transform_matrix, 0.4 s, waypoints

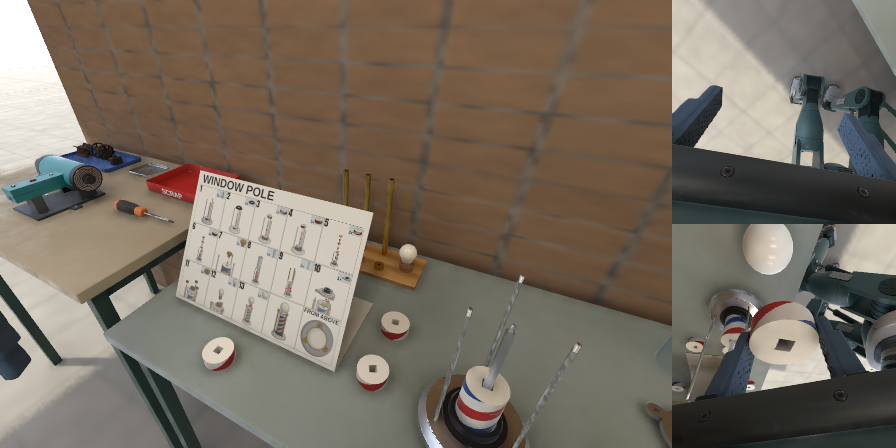R 159 -420 314, 4 29 -96, -99 12 0, 57. L 330 309 291, -1 0 -100, 0 -100 0, 110. Base. Head -8 32. Camera 118 -12 545, 84 -12 -53, -14 -99 0
right matrix: -0.118 -0.992 0.040 0.159 -0.948 0.124 0.294 -0.420 -0.296 -0.003 -0.955 0.314; gripper: 0.057
left matrix: 1.000 0.000 -0.006 0.330 0.000 -1.000 -0.003 0.309 -0.006 0.003 -1.000 0.291; gripper: 0.110
base: 0.000 0.000 0.000
head: -0.136 0.559

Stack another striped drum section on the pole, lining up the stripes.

right matrix: -0.101 -0.994 0.032 0.285 -0.946 0.106 0.305 -0.307 -0.307 0.000 -0.952 0.315; gripper: 0.056
left matrix: 1.000 0.000 -0.007 0.330 0.000 -1.000 -0.004 0.309 -0.007 0.004 -1.000 0.291
